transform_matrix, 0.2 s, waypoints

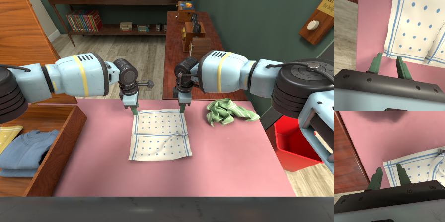R 598 -69 37, 0 1 -100, -100 -3 0, 38. L 584 145 39, 1 -1 -100, -100 -3 -1, 38. Base. Head 0 52. Camera 184 0 536, 62 0 -79, 0 -100 0
right matrix: 0.028 -1.000 -0.001 0.598 -1.000 -0.028 0.013 -0.069 -0.013 0.001 -1.000 0.037; gripper: 0.038
left matrix: 0.032 -0.999 0.009 0.584 -0.999 -0.032 -0.008 0.145 0.008 -0.009 -1.000 0.039; gripper: 0.038
base: 0.000 0.000 0.000
head: 0.000 0.908

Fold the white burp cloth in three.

right matrix: 0.027 -1.000 0.000 0.601 -1.000 -0.027 0.013 -0.069 -0.013 -0.001 -1.000 0.027
left matrix: 0.032 -0.999 0.010 0.587 -0.999 -0.032 -0.007 0.146 0.007 -0.009 -1.000 0.028
base: 0.000 0.000 0.001
